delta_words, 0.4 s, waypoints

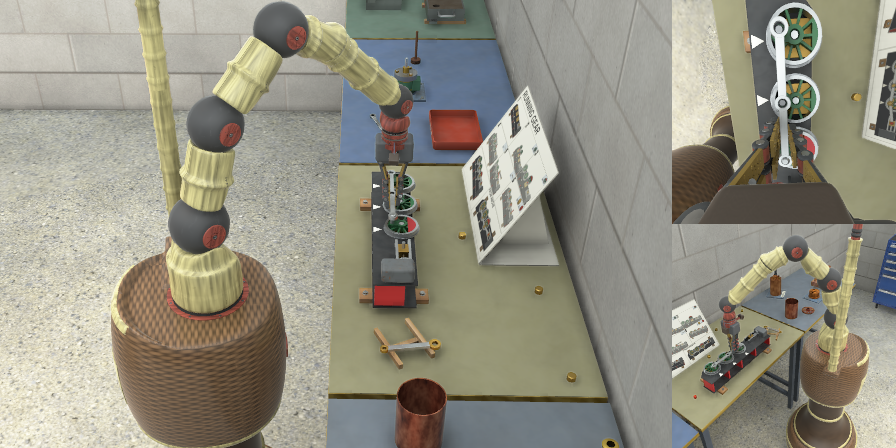R 135 1197 1744, 0 100 0, 100 0 -3, 12. Base. Camera 1345, 0 59 81, 100 1 0

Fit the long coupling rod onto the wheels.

R left 1 down 1 near 1 tipaway 0 close 12 B500500500
